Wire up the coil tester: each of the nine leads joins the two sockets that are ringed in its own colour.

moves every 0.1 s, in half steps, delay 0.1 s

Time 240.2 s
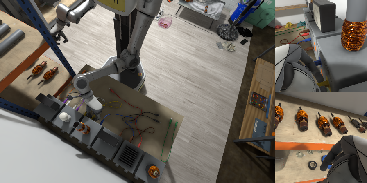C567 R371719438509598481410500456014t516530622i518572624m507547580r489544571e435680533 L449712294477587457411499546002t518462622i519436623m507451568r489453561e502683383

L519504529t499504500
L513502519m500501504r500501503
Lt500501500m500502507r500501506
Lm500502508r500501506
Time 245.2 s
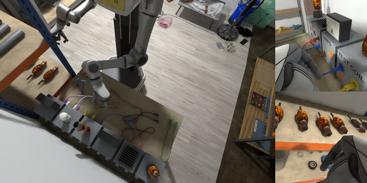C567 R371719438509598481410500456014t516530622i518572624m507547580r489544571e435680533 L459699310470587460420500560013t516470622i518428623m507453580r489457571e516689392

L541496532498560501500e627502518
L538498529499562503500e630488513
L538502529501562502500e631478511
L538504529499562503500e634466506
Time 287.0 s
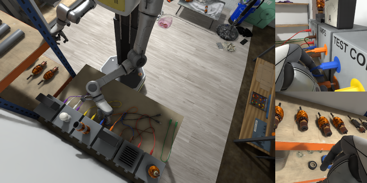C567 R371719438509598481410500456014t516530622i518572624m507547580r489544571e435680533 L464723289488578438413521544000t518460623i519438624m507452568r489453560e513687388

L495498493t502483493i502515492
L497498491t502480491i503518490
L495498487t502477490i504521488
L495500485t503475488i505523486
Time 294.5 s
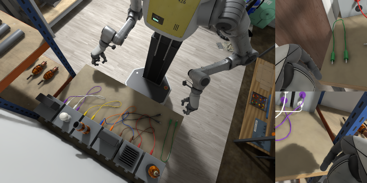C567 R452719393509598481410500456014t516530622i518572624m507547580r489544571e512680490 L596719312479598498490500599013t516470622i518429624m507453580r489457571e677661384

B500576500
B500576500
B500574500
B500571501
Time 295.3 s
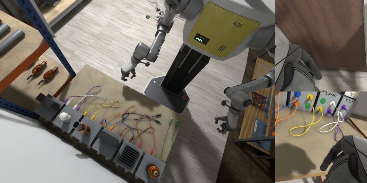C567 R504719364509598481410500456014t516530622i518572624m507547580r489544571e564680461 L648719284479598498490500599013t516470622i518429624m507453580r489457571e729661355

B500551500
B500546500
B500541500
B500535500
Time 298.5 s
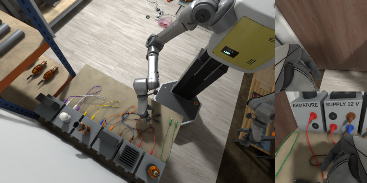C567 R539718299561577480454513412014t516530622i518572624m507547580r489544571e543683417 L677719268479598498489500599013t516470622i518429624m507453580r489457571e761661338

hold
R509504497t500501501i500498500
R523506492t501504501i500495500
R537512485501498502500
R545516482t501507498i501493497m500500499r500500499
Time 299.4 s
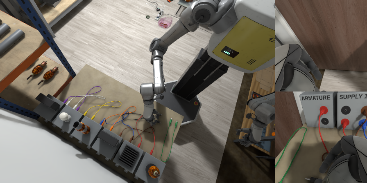C567 R549724294560577481454514412006t517535622i518567624m507547580r489543571e550687412 L677719268479598498489500599013t516470622i518429624m507453580r489457571e761661337

R503524501
R501520502
R501512502
hold
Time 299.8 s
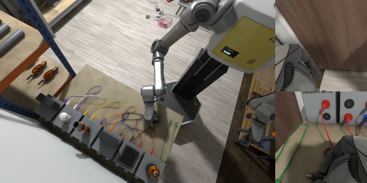C567 R550729293560577480455513412007t517534622i518567624m507547580r489544572e552687412 L677719268479598498489500599013t516470622i518429624m507453580r489457571e761661337

hold
hold
Rt501504500i501496500
Rt501505500i501495500
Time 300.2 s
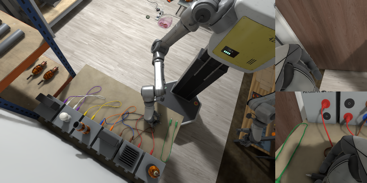C567 R550729293560578480454512412007t517534622i518567624m507547580r489543571e552687411 L677719268479598498489500599013t516470622i518429624m507453580r489457571e761661337

Rt501505500i501494500
Rt501505500i500494500
Rt500502499i500498499
Rt501510496i501490495m500500498r500500498
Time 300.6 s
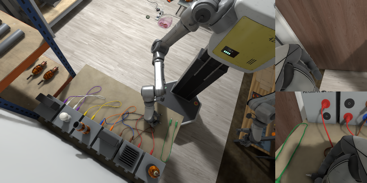C567 R550729293559578480454512412000t518538623i519562625m507547580r489543571e552688411 L677719268479598498489500599013t516470622i518429624m507453580r489457571e761661337

Rt502519492i503482490m500500496r500500497
Rt503524489i505478486r500500497
Rt503524490m500500497r500500497
Rt503523490i502479487m500500497r500500497
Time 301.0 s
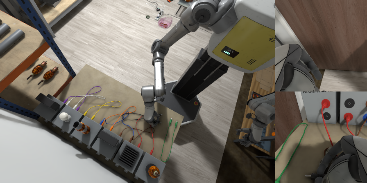C567 R550729293560578480454512412000t518539622i521561624m507547577r489544569e552688411 L677719268479598498489500599013t516470622i518429624m507453580r489457571e761661337

Rt503523489m500500497r500500497
Rt503523489m500500497r500500497
Rt503523489m500500497r500501497
R499502504t503523489m500500497r500501497
Rt503523489m500500497r500501497
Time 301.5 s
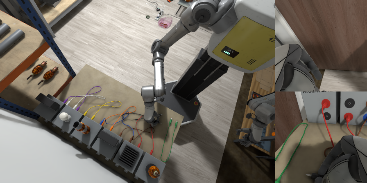C567 R550729293560578480455513412000t518539623i519560624m507547573r489544565e552687411 L677719268479598498489500599013t516470622i518429624m507453580r489457571e761661337

Rt503523489m500500497r500501497
Rt503523489m500501497
Rt503523489r500501498
Rt503523489m500501499r500501499
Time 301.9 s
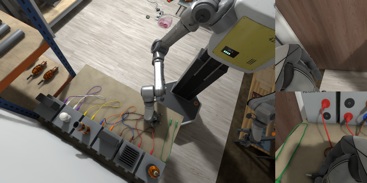C567 R550729293560578480454513412000t518539623i519560624m507547569r489546561e552687411 L677719268479598498489500599013t516470622i518429624m507453580r489457571e761661337

Rt503523489
Rt503523489
Rt503523489
Rt503523489
Rt503523489
Rt503523489
Rt503523489
R498494505t503523489
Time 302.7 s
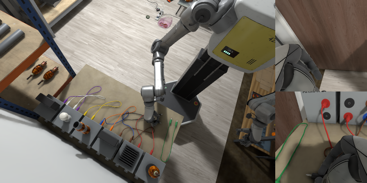C567 R550729293560578480454513412000t518539623i519560624m507548568r489547560e552687411 L677719268479598498489500599013t516470622i518429624m507453580r489457571e761661337

R492480507498500501500t503523489
R486462509496502501500t502521491i504481489
R484448510494506502500t502516494i503486493m500501499
R489446504492516503500t501511496i502490495r500501499
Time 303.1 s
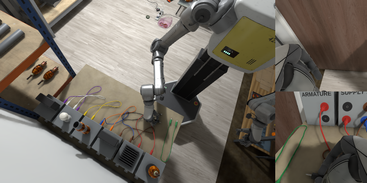C567 R548726294559578479454512412000t518539623i519560624m507548568r489547560e551687413 L677719268479598498489500599013t516470622i518429624m507453580r489457571e761661337

R495452491493532505500t501511496
R502458482495546504500t501512495i500489494
R507462478495554504500t502515494i502486493m500499501r500499501e623532469
R508464476496558506500t502517492i503484491e608522468
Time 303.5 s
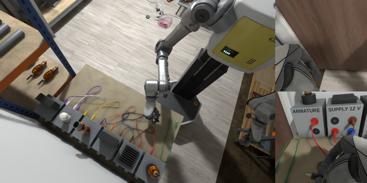C567 R546716292552578465437507423000t518539623i519561624m507549567r489547559e563690413 L676719268479598498489500599013t516470622i518429624m507453580r489457571e761661337

R510466475496560508500t502519491i504482490e586514467
R510470473496560508500t502521490i503480488e571510462
R510476473498560507500t502523489i502479486e561508455
R511484471498560507500t503523489e547504447
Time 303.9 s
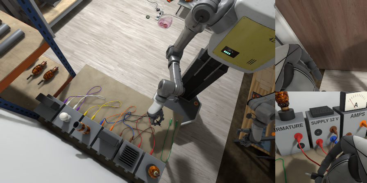C567 R547709287530579446411502454000t518540623i519561624m507548568r489546560e581694406 L677719268479598498489500599013t516470622i518429624m507453580r489457571e761661337

R512492468499560509500t502523489e529502443
R512500468499560509500t503523489e511502435
R509506467499560509500t503523489e495502425
R509512467501558510500t503523489e484498414
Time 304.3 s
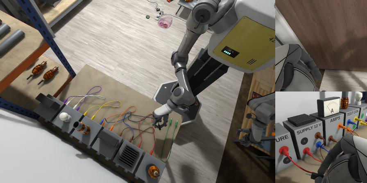C567 R548707280501579439400497495000t518540623i520561624m507548568r489546560e587694395 L677719268479598498489500599013t516470622i518429624m507453580r489457571e761661337

R507516466503556509500t503523489e485492404
R504520464503552508500t503523489e486488401
R499528462502544506500t503523489e487484405 L499498503
R496530465503530503500t503523489e483484421
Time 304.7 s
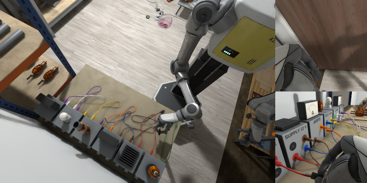C567 R548711273472579445406491534000t518540623i520561624m507548568r489546560e584693377 L677719268479598498489500599013t516470622i518429624m507453580r489457571e761661337

R490532472503516501500t503523489e472486444
R486532471502506499500t503523489e459486457
R478534461t503523489e448482455
R473530452t503524488i504478486e450480450
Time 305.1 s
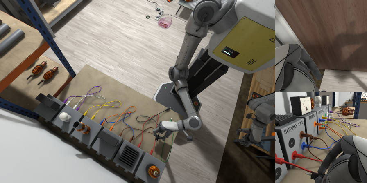C567 R546718266462579451413488548000t518540623i520561624m507548568r489546560e579690364 L677719268479598498489500599013t516470622i518429624m507453580r489457571e761661338

R470522451t503524488e469480449
R473512454t503524488e484482455
R478506463t503524488
R486502478t503524488
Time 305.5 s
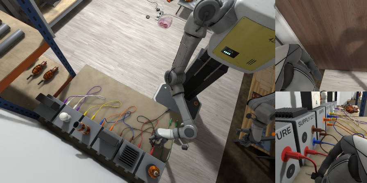C567 R540723256463579451413488548000t518540623i519561624m507548568r489546560e572686354 L676719267479598498489500599013t516470622i518429624m507453580r489457571e761661338

Rt502522490i504480488
Rt502516493i503485492m500501499r500501499
R499498503t501512495i502489494
Rt501512495
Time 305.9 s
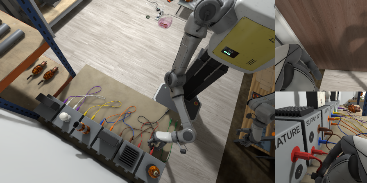C567 R538724253463579451413488547000t518540623i520561624m507549568r489547560e571685351 L677719268479598498489500599013t516470622i518429624m507453580r489457571e761661338

Rt501512495
Rt501512495
R499496503
hold
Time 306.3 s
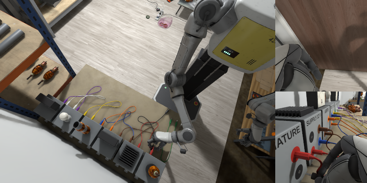C567 R538724253463579451413488547000t518539623i519561624m507549567r489547559e571685351 L677719268479598498489500599013t516470622i518429624m507453580r489457571e761661338

hold
hold
R497498499504504499500
R495496493506506498500e493484473
R496496489508506497500e488482466
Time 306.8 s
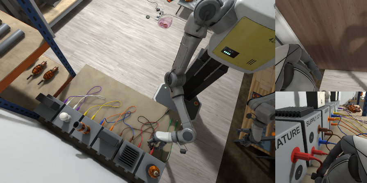C567 R538723253463579452413488548000t518539623i519561624m507549567r489547559e571685350 L677719268479598498489500599013t516470622i518429624m507453580r489457571e761661338

R494496489508504497500e487484471
R495496491t501512495i502489495m500499501r500499501
R495496493t501512495
R497498497t501512495
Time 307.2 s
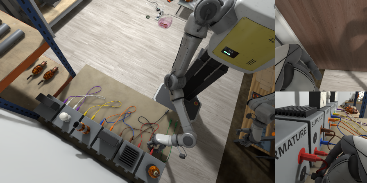C567 R537723250462582457414487550000t518539623i519561624m507549567r489547560e569682345 L677719267479598498489500599013t516470622i518429624m507453580r489457571e761661338

R495498498t501512495
R494500496
R496500495
R497498497
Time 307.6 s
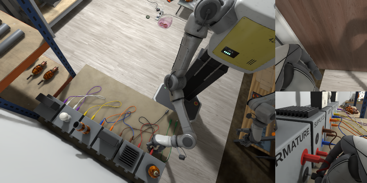C567 R536723249463582457414487550000t518539623i519561624m507548568r489546560e569681344 L677719268479598498489500599013t516470622i518429624m507453580r489457571e761661338

Rt501514495i502488494
R498498501t502516493i503486492
Rt502518492i503484491
Rt503520491i504482490
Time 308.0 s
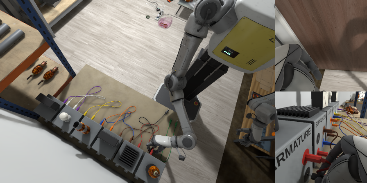C567 R536723249463582457414487550000t518539623i519561624m507548568r489546560e569681343 L677719268479598498489500599013t516470622i518429624m507453580r489457571e761661338

Rt502522490i502480488
Rt503524489i502478486
Rt503524488
Rt503524488
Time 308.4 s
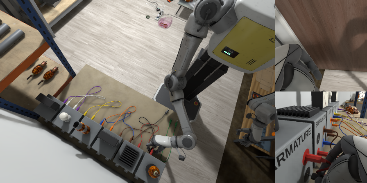C567 R536723249463582457414487550000t518540623i519561624m507548568r489546560e569681343 L677719268479598498489500599013t516470622i518429624m507453580r489457571e761661338

Rt503525488
Rt503525488
Rt503525488
Rt503524488
R498498501t504530484i506473481
R497498499t504532482i506472479
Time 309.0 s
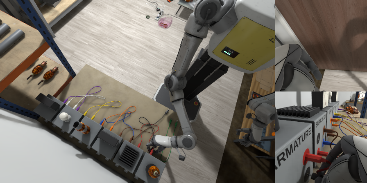C567 R536723249463582457414487550000t518540623i519561624m507548568r489546560e569681343 L677719268479598498489500599013t516470622i518429624m507453580r489457571e761661338

R494498496t504532482i507471479
R493498492t504532482
R492498490t504532482
R492500490t504532482
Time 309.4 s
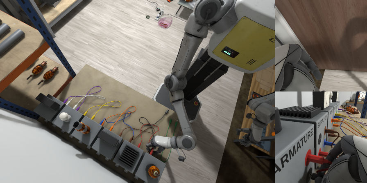C567 R536723248463582457414487550000t518540623i519561624m507548568r489546560e569680343 L677719268479598498489500599013t516470622i518429624m507453580r489457571e761661338

R491500486t504532482
R488498483t504532482e490484478
R488498483t504532482e486484479
Rt504532482
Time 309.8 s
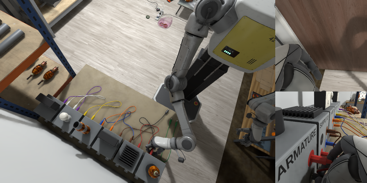C567 R535723246462582457414487550000t518540623i519561624m507548568r489546560e568679341 L677719268479598498489500599013t516470622i518429624m507453580r489457571e761661337

R492500490499500498500t504532482
Rt504532482
Rt504532482
R494500494t504528486i506475483m500500501r500500501
R496498501501500502500t501513493i502489492m500500504r500498505
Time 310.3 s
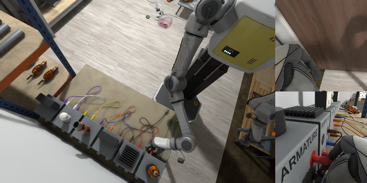C567 R535723246463582457414488550000t518540623i519561624m507548568r489546560e567678340 L677719268479598498489500599013t516470622i518429624m507453580r489457571e761661337

R499498503t499496498i500505498m500499509r500500507
R499498503t499491499i499511500m500499511r500498509
R499498504t498489500i498512501m500499509
Rt499492501i499510502m500499506
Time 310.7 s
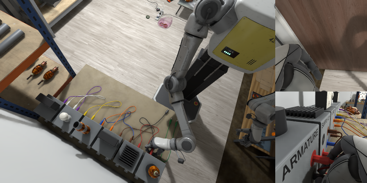C567 R535723246462582457415487550003t518537621i519565622m507547576r489545567e567678340 L676719267479598498489499599013t516470622i518429624m507453580r489457571e761661337

R499498504t500497501i499506501m499501504
Ri499504500m500501501
R504496511t500501500m500501499
R511496526i500501500
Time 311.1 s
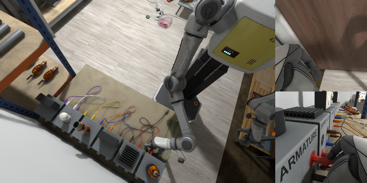C567 R535723246462582457415487550015t516529623i517574624m507547582r489544571e567678340 L677719268479598498489500599013t516470622i518429624m507453580r489457571e761661338

R520488544i500499501
R529474558i500496500
R535454568499494498500
R537436574499486498500e486530573
